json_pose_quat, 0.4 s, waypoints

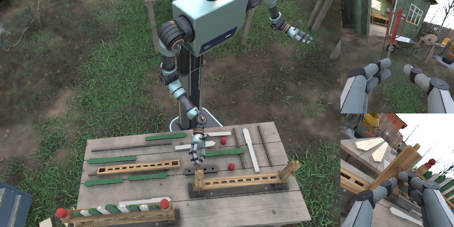R 463 -381 224, 77 -63 -6, -41 -56 72, 0, tips 0 -7 145, 12 9 147, -12 9 147. L 225 742 258, 94 28 -19, 32 -91 24, 24, tips 0 21 146, 12 -20 147, -12 -20 146. Base. Camera 799 -676 1323, -50 26 -82, 56 83 -8
{"right": {"position": [0.463, -0.381, 0.224], "rotation": [0.466, 0.727, 0.043, 0.502], "gripper": 0.000, "thumb": [0.000, -0.007, 0.145], "index": [0.012, 0.009, 0.147], "middle": [-0.012, 0.009, 0.147]}, "left": {"position": [0.225, 0.742, 0.258], "rotation": [0.013, -0.742, -0.206, -0.637], "gripper": 0.024, "thumb": [0.000, 0.021, 0.146], "index": [0.012, -0.020, 0.147], "middle": [-0.012, -0.020, 0.146]}, "base": [0.000, 0.000, 0.000]}

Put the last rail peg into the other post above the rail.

{"right": {"position": [0.487, -0.394, 0.223], "rotation": [0.469, 0.727, 0.041, 0.500], "thumb": [0.000, -0.002, 0.143], "index": [0.012, 0.005, 0.145], "middle": [-0.012, 0.004, 0.145]}, "left": {"rotation": [0.013, -0.743, -0.206, -0.637], "gripper": 0.025}}
